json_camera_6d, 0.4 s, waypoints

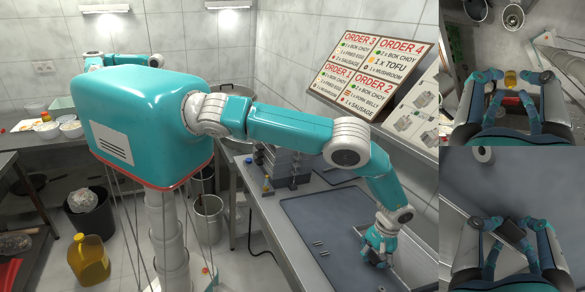R 490 357 787, 2 86 50, -24 -49 84, 38, tips 0 -27 122, 20 0 122, 0 24 122, -23 0 123. L -297 -218 1287, 2 86 52, 93 18 -33, 40, tips 0 26 123, 26 0 123, 0 -27 123, -27 0 123. Base. Camera 746, -2 -86 -52
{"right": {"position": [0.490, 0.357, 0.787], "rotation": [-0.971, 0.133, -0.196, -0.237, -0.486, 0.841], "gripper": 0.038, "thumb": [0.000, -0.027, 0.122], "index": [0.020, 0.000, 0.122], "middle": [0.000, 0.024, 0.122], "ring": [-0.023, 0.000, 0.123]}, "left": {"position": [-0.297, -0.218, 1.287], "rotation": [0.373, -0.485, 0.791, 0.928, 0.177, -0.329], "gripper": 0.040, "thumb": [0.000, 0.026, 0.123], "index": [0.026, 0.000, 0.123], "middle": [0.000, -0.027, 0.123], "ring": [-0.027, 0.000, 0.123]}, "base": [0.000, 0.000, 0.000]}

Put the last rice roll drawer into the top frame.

{"right": {"position": [0.490, 0.340, 0.776], "rotation": [-0.972, 0.142, -0.186, -0.232, -0.492, 0.839], "gripper": 0.023, "thumb": [0.000, -0.003, 0.111], "index": [-0.012, 0.000, 0.102], "middle": [0.000, -0.009, 0.103], "ring": [0.011, 0.000, 0.101]}, "left": {"position": [-0.298, -0.218, 1.288], "rotation": [0.373, -0.485, 0.791, 0.928, 0.177, -0.329], "gripper": 0.040, "thumb": [0.000, 0.027, 0.122], "index": [0.027, 0.000, 0.123], "middle": [0.000, -0.027, 0.123], "ring": [-0.027, 0.000, 0.123]}, "base": [0.000, 0.000, 0.000]}
